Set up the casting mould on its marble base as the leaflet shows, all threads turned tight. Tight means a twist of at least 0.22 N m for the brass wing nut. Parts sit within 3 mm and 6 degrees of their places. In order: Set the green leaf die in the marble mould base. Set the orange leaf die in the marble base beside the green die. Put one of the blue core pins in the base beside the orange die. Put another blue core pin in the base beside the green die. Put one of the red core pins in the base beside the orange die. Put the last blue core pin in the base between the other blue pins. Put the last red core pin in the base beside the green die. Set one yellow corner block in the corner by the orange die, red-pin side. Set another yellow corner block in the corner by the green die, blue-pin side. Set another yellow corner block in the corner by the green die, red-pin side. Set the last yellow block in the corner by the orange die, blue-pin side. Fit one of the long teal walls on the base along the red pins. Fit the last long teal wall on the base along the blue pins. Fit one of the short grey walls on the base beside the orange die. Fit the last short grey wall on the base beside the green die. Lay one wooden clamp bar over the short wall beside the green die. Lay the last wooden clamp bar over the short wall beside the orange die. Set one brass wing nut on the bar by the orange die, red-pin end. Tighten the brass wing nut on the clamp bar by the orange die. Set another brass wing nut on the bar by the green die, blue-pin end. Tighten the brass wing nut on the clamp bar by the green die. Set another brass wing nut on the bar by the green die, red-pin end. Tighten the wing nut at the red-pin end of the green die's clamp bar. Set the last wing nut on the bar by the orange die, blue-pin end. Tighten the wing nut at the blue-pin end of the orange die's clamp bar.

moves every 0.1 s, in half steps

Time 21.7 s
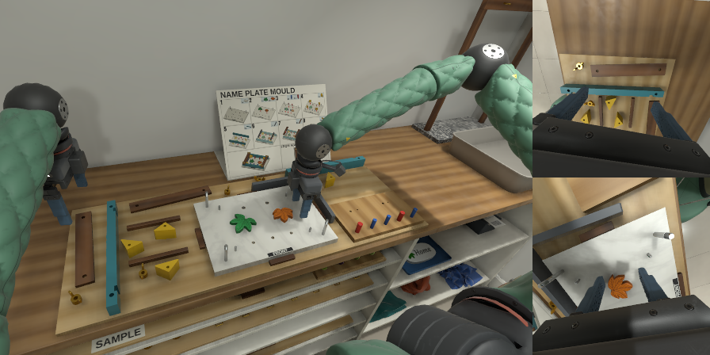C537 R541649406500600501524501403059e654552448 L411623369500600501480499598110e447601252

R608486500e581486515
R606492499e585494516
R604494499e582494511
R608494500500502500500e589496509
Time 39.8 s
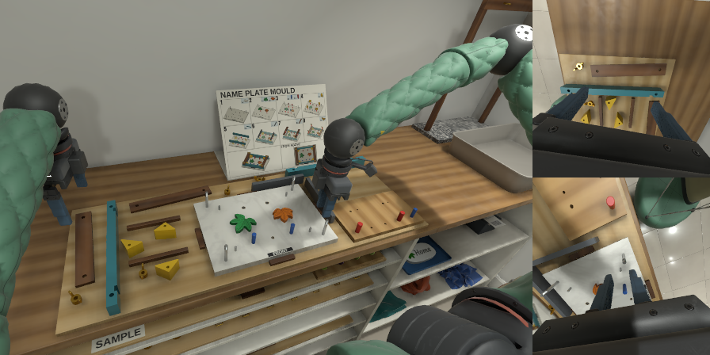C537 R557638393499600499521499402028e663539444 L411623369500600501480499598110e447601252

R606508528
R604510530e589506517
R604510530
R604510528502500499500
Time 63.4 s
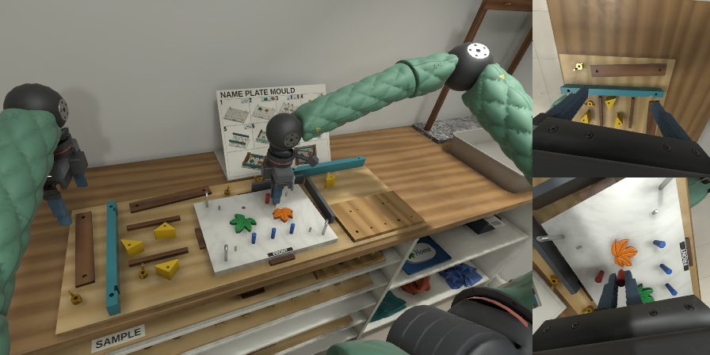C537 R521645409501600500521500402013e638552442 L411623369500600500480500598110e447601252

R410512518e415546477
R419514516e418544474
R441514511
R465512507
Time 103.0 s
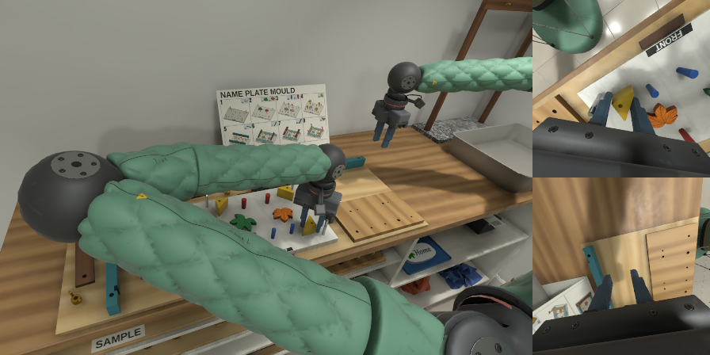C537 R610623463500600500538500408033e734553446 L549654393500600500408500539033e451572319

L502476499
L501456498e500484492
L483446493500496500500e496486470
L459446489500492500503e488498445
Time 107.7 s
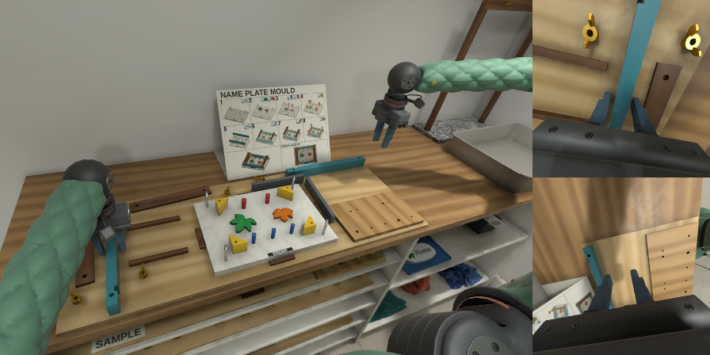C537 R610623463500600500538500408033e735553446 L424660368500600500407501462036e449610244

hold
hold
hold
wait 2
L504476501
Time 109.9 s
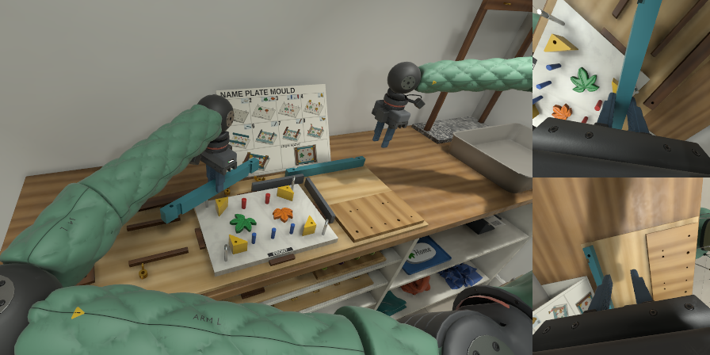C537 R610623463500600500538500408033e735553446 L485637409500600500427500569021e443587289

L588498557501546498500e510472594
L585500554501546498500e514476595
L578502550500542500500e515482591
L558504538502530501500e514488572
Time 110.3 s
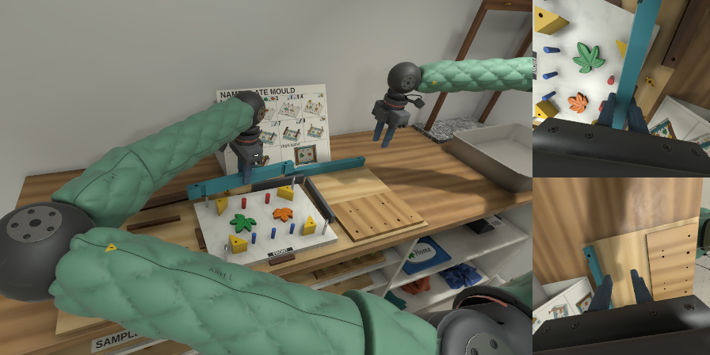C537 R610624463500600500538500408033e735553446 L500637419501600499451501587021e446581308

L538506522502518501500
L518502509500508500500
L508498502500504500500
hold
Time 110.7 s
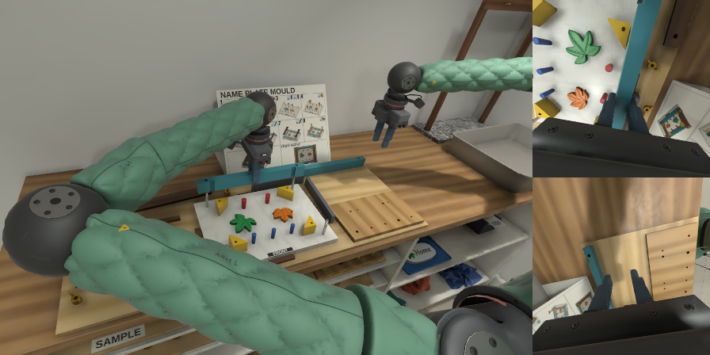C537 R610623463500600500538500408033e735553446 L507639424500600500462501593021e447580313

hold
hold
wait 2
L501498496
L501502496500498500500
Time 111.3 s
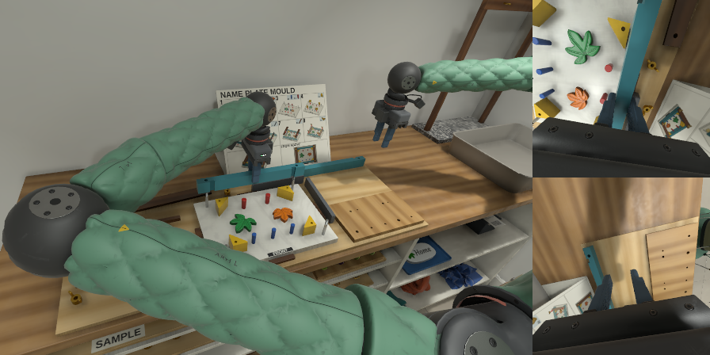C537 R610623463500600500538500408033e735553446 L507639424500600500463500593021e447580313

L503504497
L502506499
L502506499502500501500
L502506499
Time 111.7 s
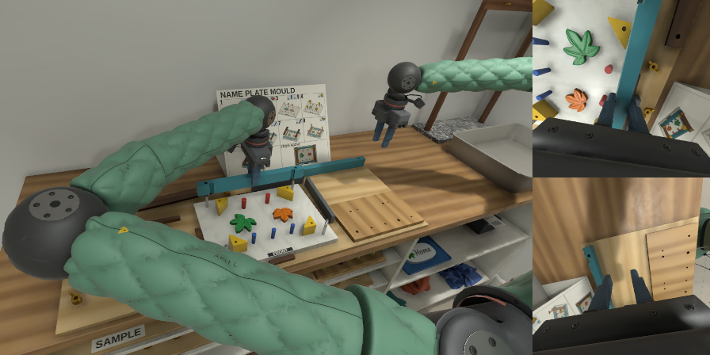C537 R610623463500600500538500408033e735553446 L507642424500600500462500592021e447581313

L502506499
L502506499
L502506499
L502506499
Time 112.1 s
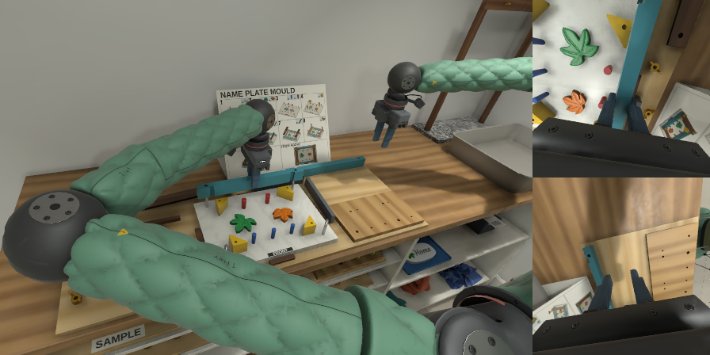C537 R610623463500600500538500408033e735553446 L507644424500600501462500592021e447582312

L502504499
hold
hold
L502496499
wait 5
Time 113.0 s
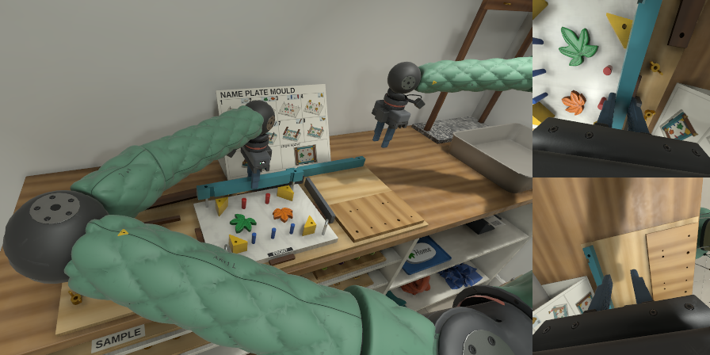C537 R610623463500600500538500408033e735553446 L507645424500600501462500592021e446583313

L504496501
L506496502
hold
hold
L502496499500500500500
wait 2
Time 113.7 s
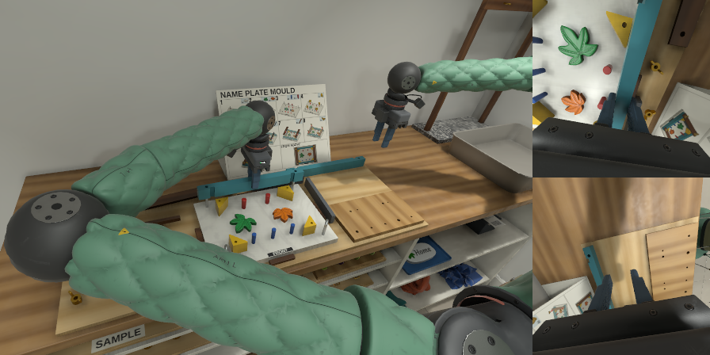C537 R610623463500600500538500408033e735553446 L507645424501600500462500592021e447583313

hold
L502498499
L502502499
L502506501
L502506501
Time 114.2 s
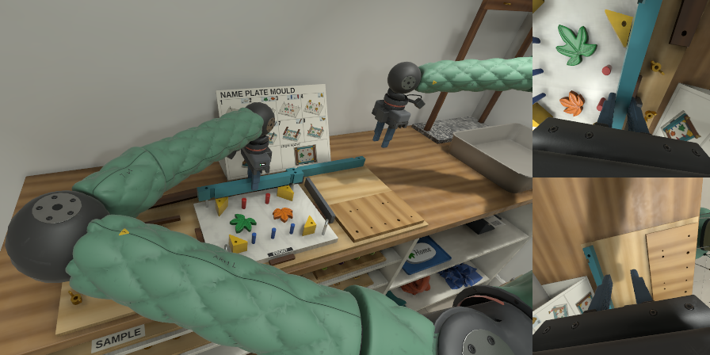C537 R610623463500600500538500408033e735553446 L507646424501600500462500593021e447583313

L502506499
L502506499
L502506499
L502506499
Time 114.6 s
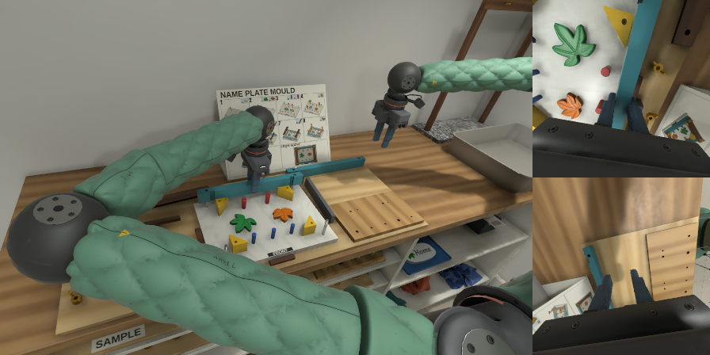C537 R610623463500600500538500408033e735553446 L507649424500600500462500593021e446584313

L502506499
L502506499
L502506499
L502508499
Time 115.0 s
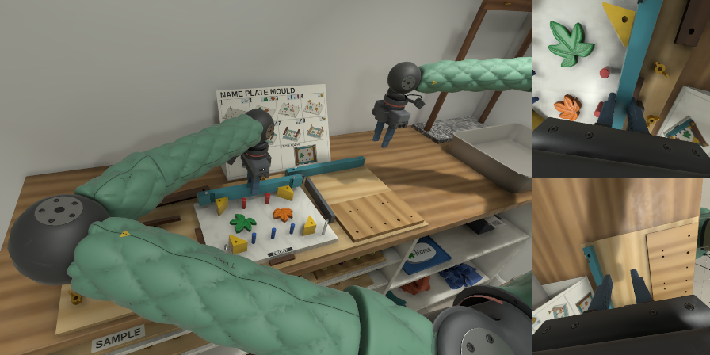C537 R610623463500600500538500408033e735553446 L507651424500600500462500592021e446585313

L502508499
L502506499
L502504499
L502504499
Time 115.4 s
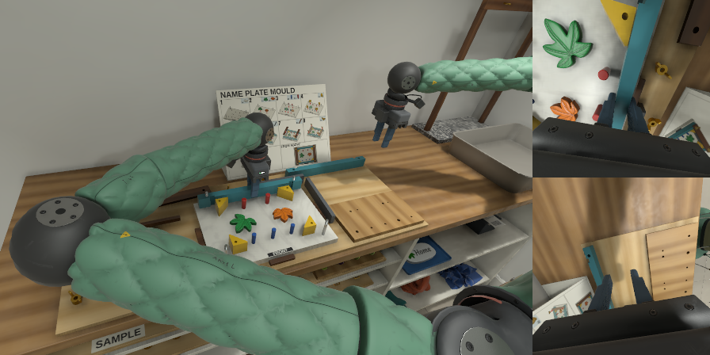C537 R610623463500600500538500408033e735553446 L507653424500600500462500592021e446586314

L502506499
L502506499
L502504499
L502500499
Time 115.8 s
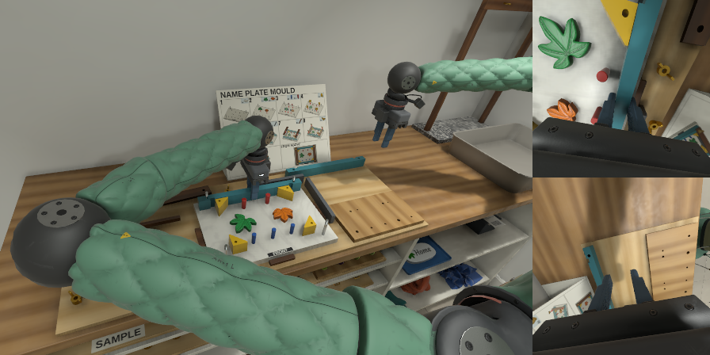C537 R610623463500600500538500408033e735553446 L507655424501600500462500592021e446587314

L502498499500500500510
L502498499500500500504
hold
hold
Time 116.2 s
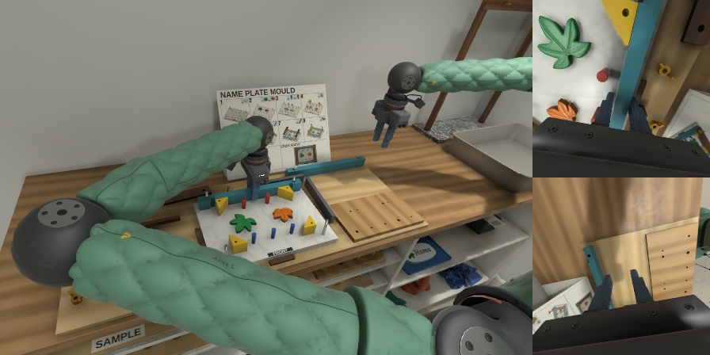C537 R610623463500600500538500408033e735553446 L507655424500600500462500592025e446587314

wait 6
L501496496
hold
hold
hold
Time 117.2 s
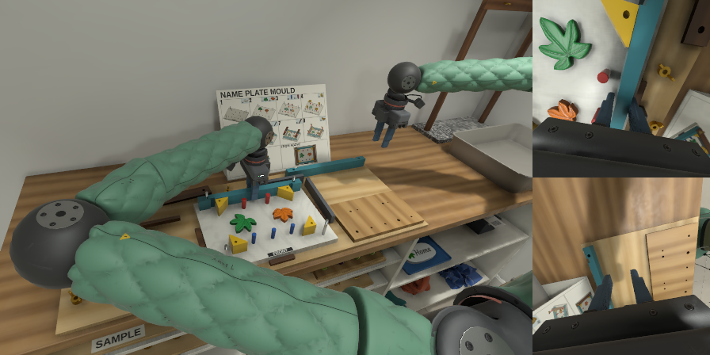C537 R610623463500600500538500408033e735553446 L507655424501600500462500592025e446587313

R486504505500500500503 L502478501
R466510510 L502458499e504482507
R442518516 L499436498e505474503
R426524520 L491422494e503478497
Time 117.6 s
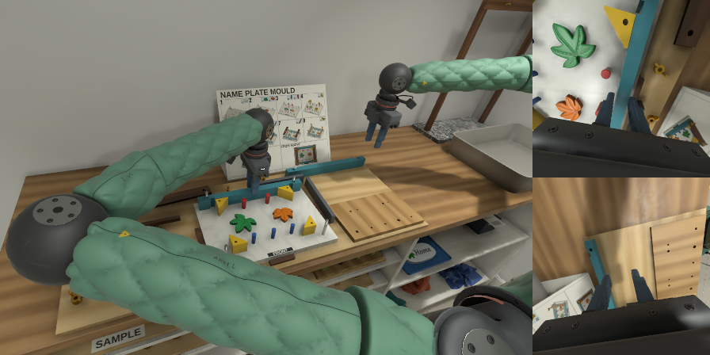C537 R603626466500600500538499408036e727553449 L507648424501600500462500592025e446584313

R415530523 L474414487e500482484
R411530524 L456414480500498500500e498486470
R415530523 L437424471e495494457
R423524523 L425438463500498500500e493502448
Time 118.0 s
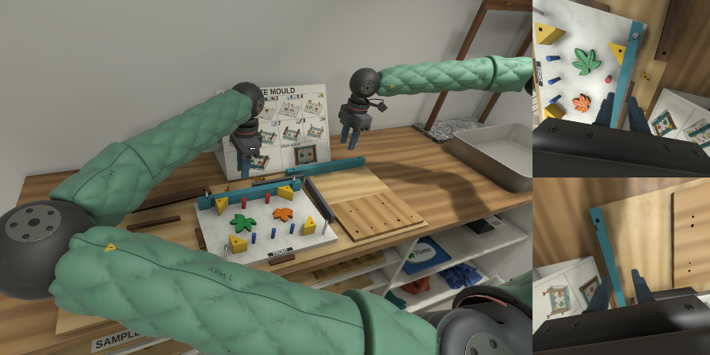C537 R583633471501600499538499408036e707556454 L497631420501600500461500592025e445581304

R446518517 L418454459e493512448
R464510511 L411462460499498502500e493516448
R484504504 L412474458499496502500e494518451
L409480459e494520451
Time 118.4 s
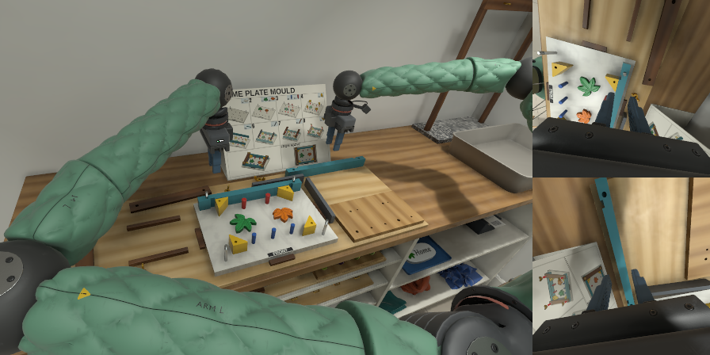C537 R574636474500600499538499408036e698558456 L478623411501600500460500591025e444584290

L408486457e496522453
L406490456500498500500e497524456
L406494456e499522458
L404496458499496502500
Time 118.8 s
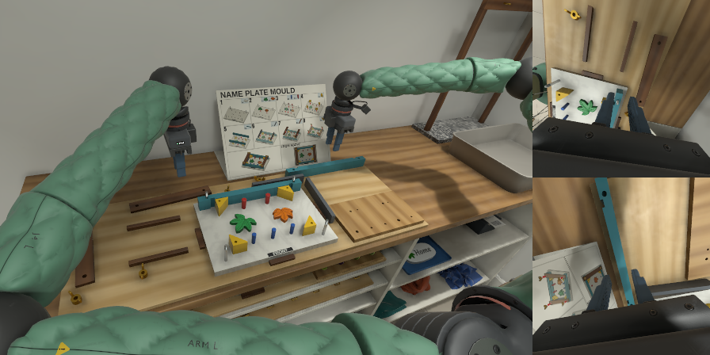C537 R574636474500600500538500408036e698558456 L457622402501600501458500591025e443589278

L406498458
L408500457499498502500
L408500457
L406500456499498502500
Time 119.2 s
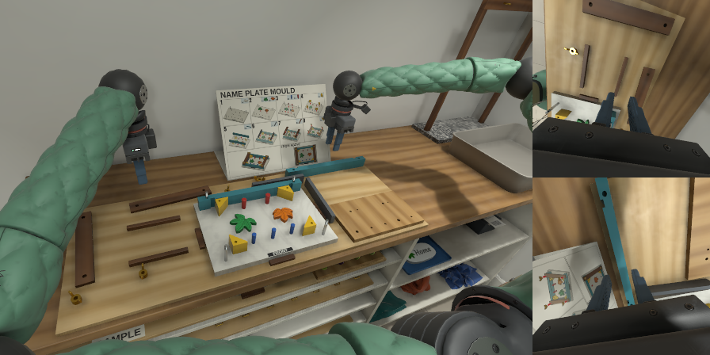C537 R574636474500600500538500408036e698558456 L436622393501600500457500590025e444594269

L407500459499496502500
L407500459e502506484
L413500460500498500500e503500490
L421498462
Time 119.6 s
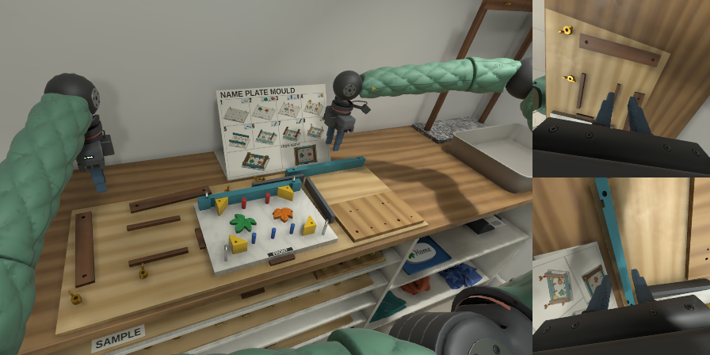C537 R574636474500600500538500408036e698558456 L416623384501600500455500589025e444596264

L439498471499498502500
L461498481
L484496492
hold
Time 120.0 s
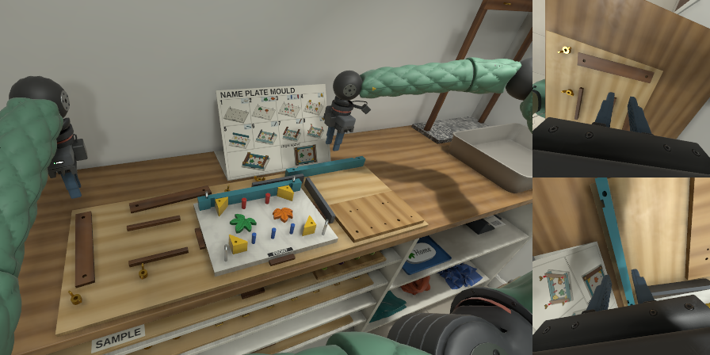C537 R574636474500600500538500408036e698558456 L406624380501600500454500589025e445598262

L504496499
hold
L502496499
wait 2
R501496498
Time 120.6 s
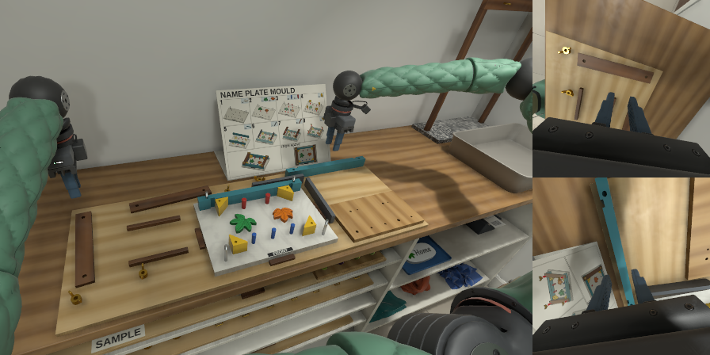C537 R574636474500600500538500408036e698558456 L406624380500600500454500589025e445598262

hold
hold
hold
R503516497
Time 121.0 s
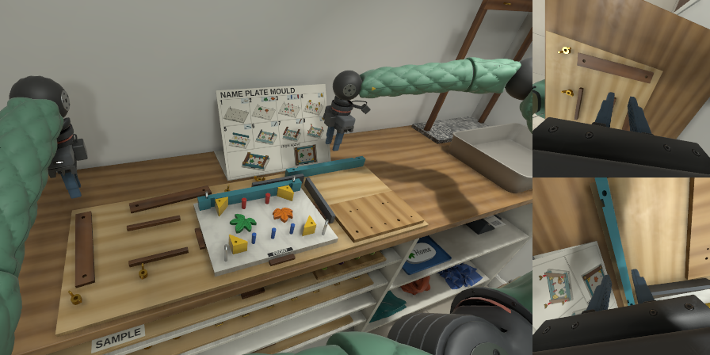C537 R574636474500600500538500408036e698558456 L406624380500600500454500589025e445598262

R505536497
R504558499502502501500e482530514
R502570501e479534515
R502570499e477538515
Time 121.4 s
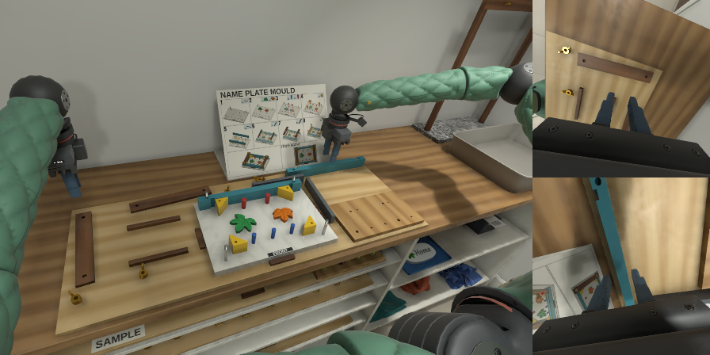C537 R574648474500600500538500407036e697563458 L406624380500600500454500589025e445597262

R502562499e480538513
R502546499e480532511
R502532499e483524508
R502516499e484518506
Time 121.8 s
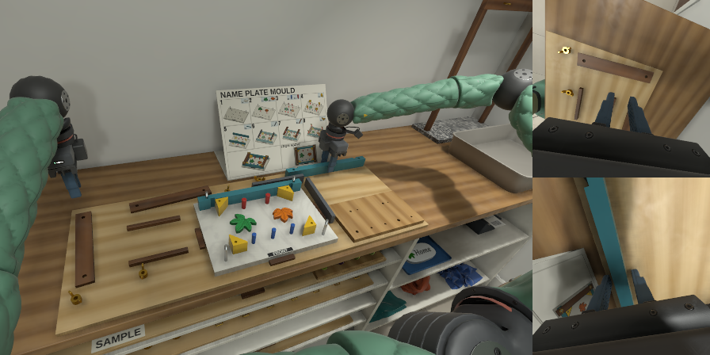C537 R574660474500600500538500407036e696568459 L406624380500600500454500589025e445597262

R502504499e486512505
Re487508503
R502498499500500500464
hold
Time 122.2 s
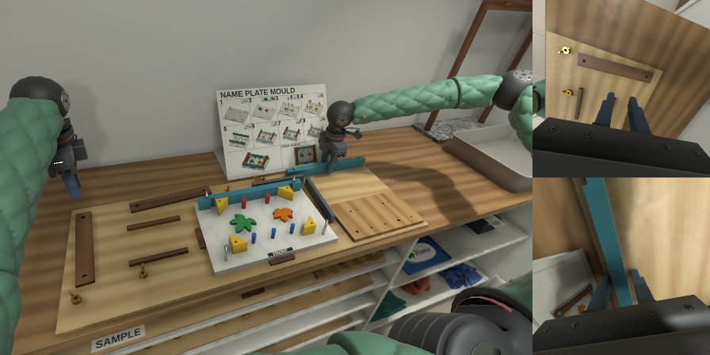C537 R574660474500600500538500407034e696568460 L406624380500600500454500589025e445597262

hold
hold
hold
hold
R501478496
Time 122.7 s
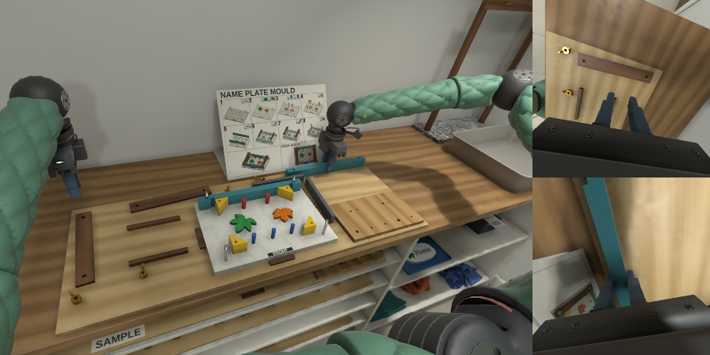C537 R574660474500600500538500407021e696568460 L406624380500600500454500589025e445597262

R500456494
R494430482
R486416465
R475418446e470462488
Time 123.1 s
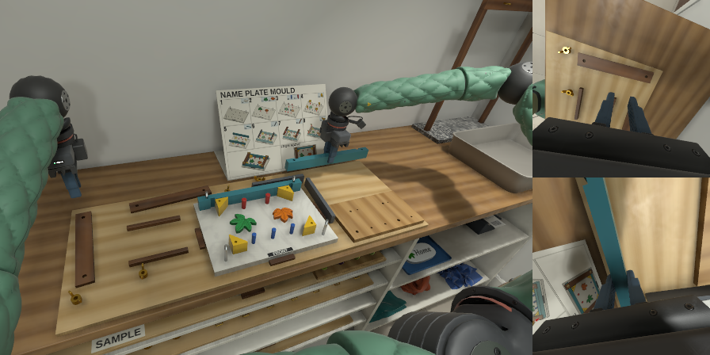C537 R572645469500600501538500407021e696563458 L406624380500600500454500589025e445597262

R468432427e458462487
R460450417e451470489
R457464412e445476489
R456474408e440482490
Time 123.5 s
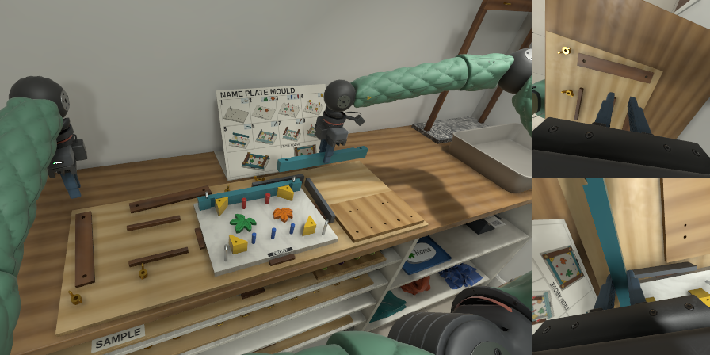C537 R564637453500600501538500407021e688554454 L406624380500600500454500589025e445597262

R457482406e436488491
R457488406e432488490
R457492406e429488487
R453496403e423490486
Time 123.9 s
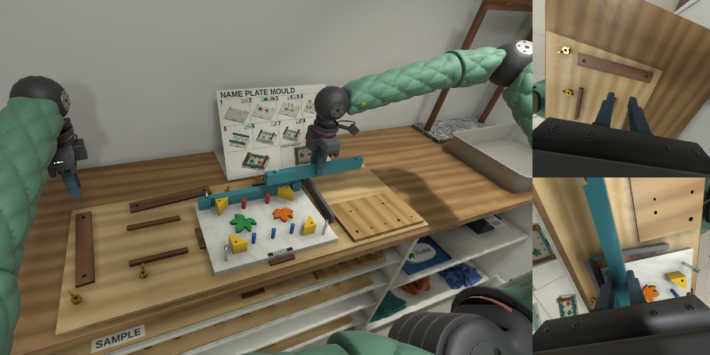C537 R553635430500600501537500407021e676549451 L406624380500600500454500589025e445597262

R455500405e421496485
R457504406e422498483
R457506404e416500480
R457504406e419500478
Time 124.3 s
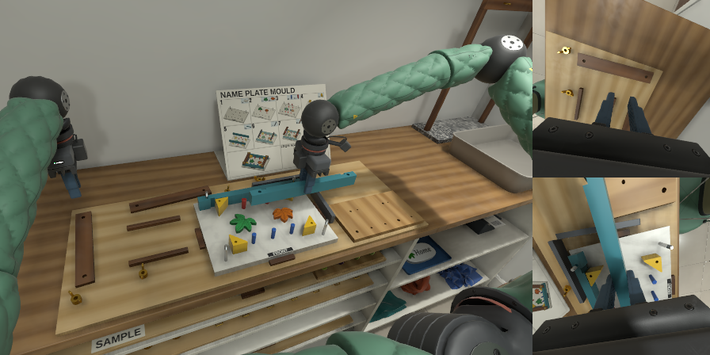C537 R543636410501600501537500407021e661546447 L406624380500600500454500589025e445597262

R455504403e414500473
R455506405e413502471
R455506405e411504468
R459504413e418504468
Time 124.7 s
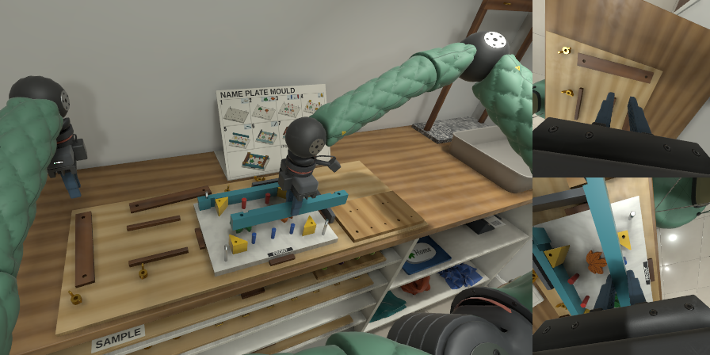C537 R532638389501600501538500407021e644544440 L406624380500600500454500589025e445597262

R465504420
R473504437
R482500458
R493496480
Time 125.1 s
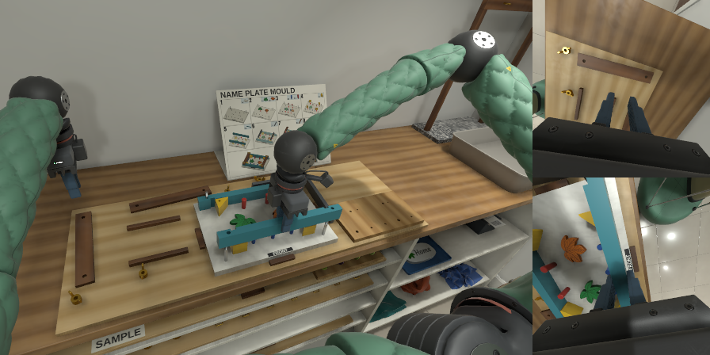C537 R527640378500600500538500407021e633544435 L406624380500600500454500589025e445597262

hold
hold
hold
hold
hold
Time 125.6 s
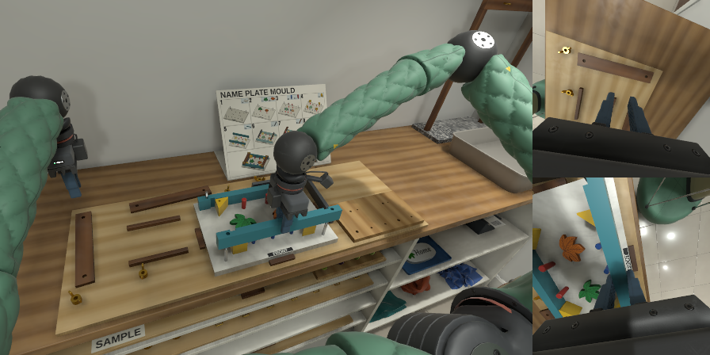C537 R527640377500600500538500407021e632544434 L406624380500600500454500589025e445597262

hold
hold
R498496499
R496496501
hold
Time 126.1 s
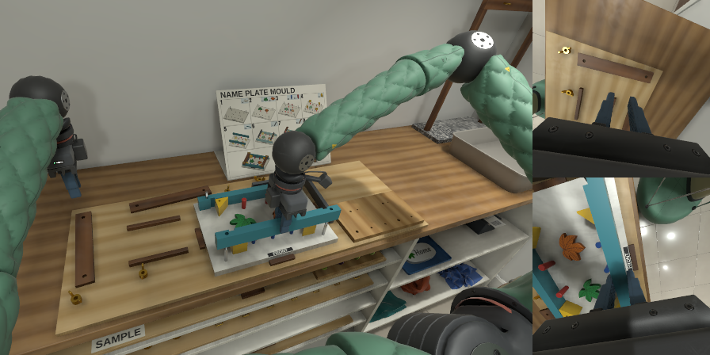C537 R526640378500600500538500407021e632544434 L406624380500600500454500589025e445597262

hold
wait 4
R502498499
R502502499
R502506499
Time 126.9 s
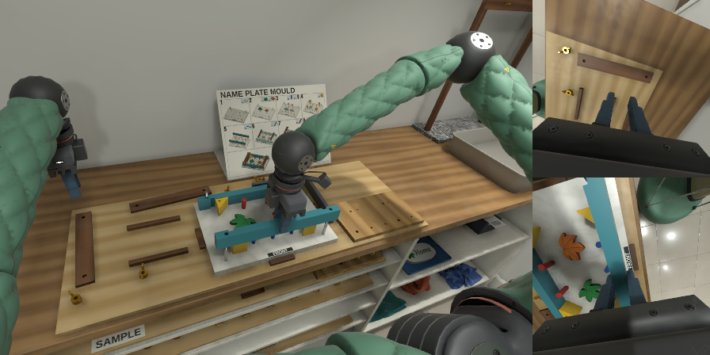C537 R526640378500600500538500407021e632544434 L406624380500600500454500589025e445597262

R502506499
R502506499
R502506499
R502506501
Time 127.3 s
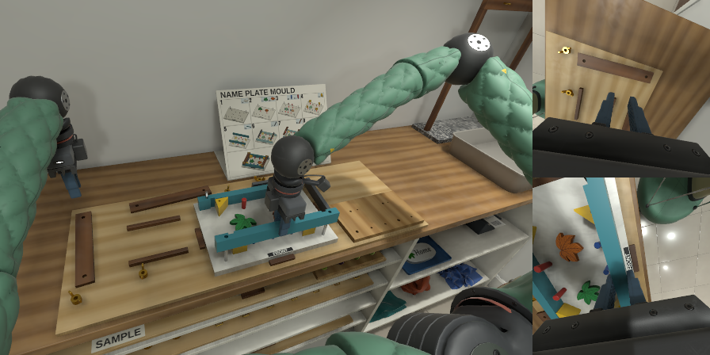C537 R526643378500600500538500407021e631545434 L406624380500600500454500589025e445597262

R502506501
R502506499
R502506499
R502504499
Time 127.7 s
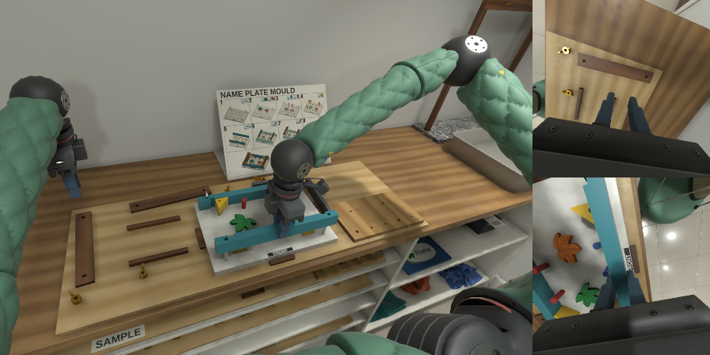C537 R526645378500600500538500407021e630546435 L406624380500600500454500589025e445597262

hold
hold
hold
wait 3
R503496497
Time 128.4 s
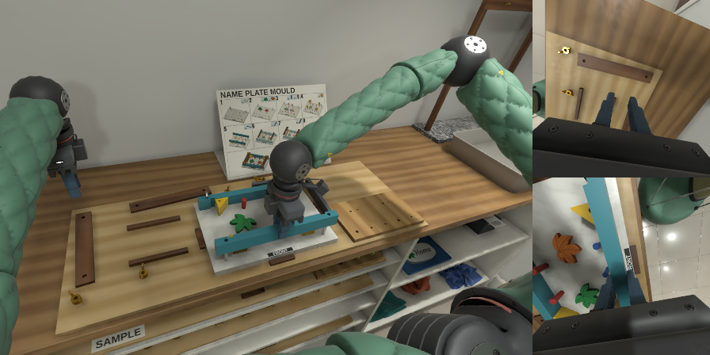C537 R526645378501600501538500407021e630546434 L406624380500600500454500589025e445597262

R503496497499502504500
hold
hold
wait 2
R502500499
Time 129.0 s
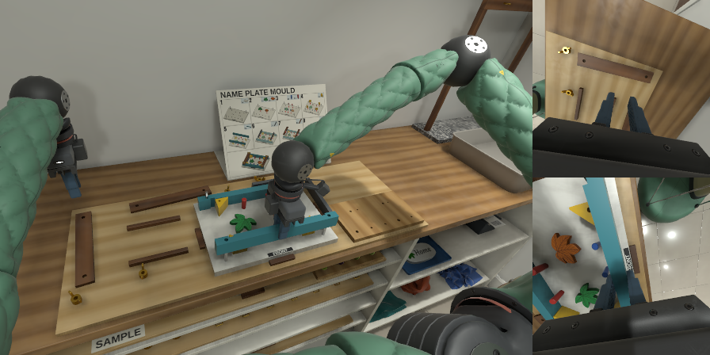C537 R526645378500600500537500407021e631546435 L406624380500600500454500589025e445597262

R502504499
R502508499
R502508499
R502506499
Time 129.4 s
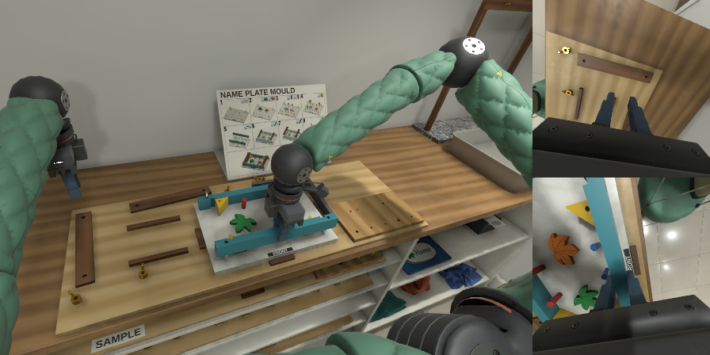C537 R526647378500600500537500407021e630547435 L406624380500600500454500589025e445597262

R502506499
R502506499500500500500
R502506499
R502506499
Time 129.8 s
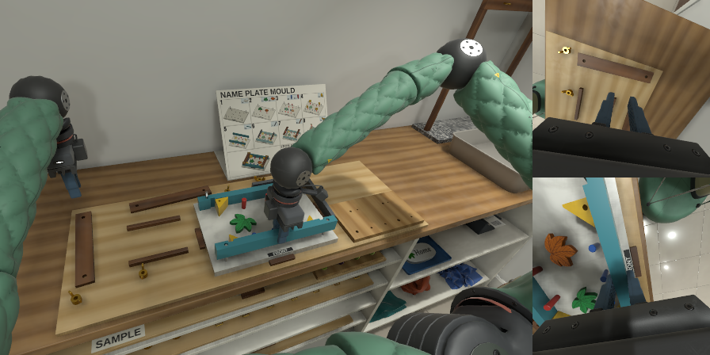C537 R526650378500600500537500407021e629549435 L406624380500600500454500589025e445597262

R502506499
R502506499
R502506499
R502506499
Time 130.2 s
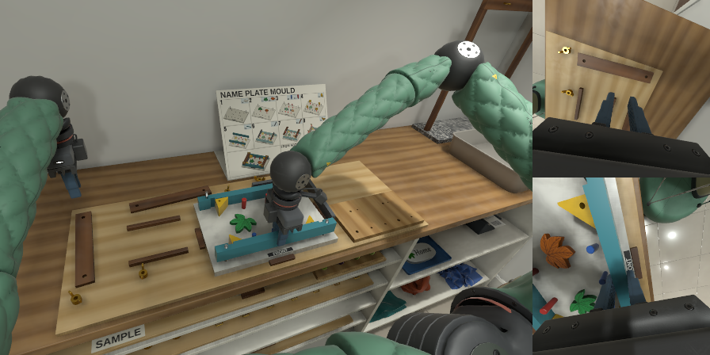C537 R526652378500600500537500407021e629550436 L406624380500600500454500589025e445597262

R502506499
R502506499
R502506501
R502506501e486510496
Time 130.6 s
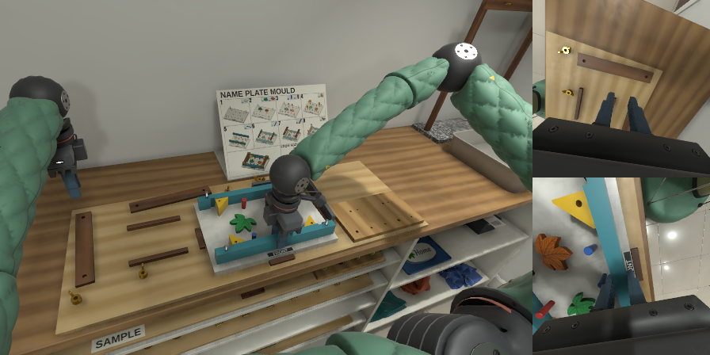C537 R526654378500600500537500407021e628551436 L406624380500600500454500589025e445597262

R502506499
R502502499
R502500499500500500510
R502498501500500500504
